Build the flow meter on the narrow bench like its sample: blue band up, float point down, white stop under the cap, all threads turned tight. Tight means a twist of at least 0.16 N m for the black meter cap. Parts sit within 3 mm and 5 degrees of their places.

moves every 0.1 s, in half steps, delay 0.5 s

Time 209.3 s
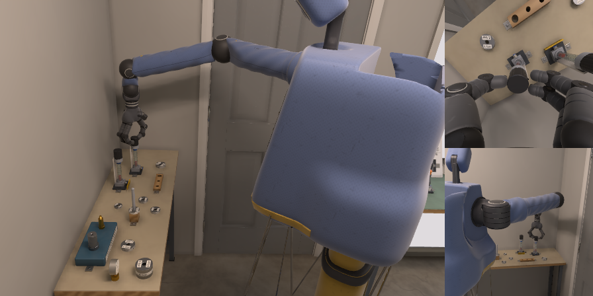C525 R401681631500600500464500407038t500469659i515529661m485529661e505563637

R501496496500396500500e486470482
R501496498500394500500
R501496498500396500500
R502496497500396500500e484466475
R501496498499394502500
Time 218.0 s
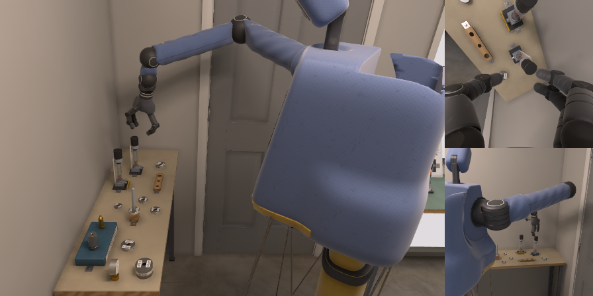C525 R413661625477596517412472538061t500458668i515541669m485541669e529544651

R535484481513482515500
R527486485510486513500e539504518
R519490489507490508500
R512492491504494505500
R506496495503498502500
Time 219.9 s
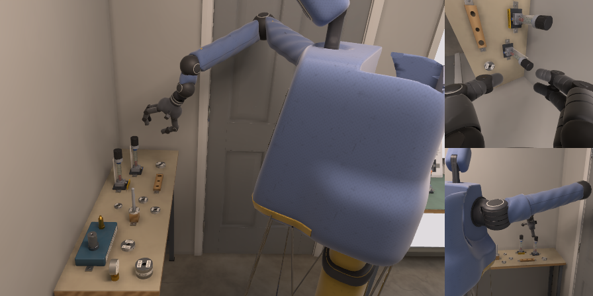C525 R430653617446580527417444500060t500458668i515541669m485541669e550541661

done
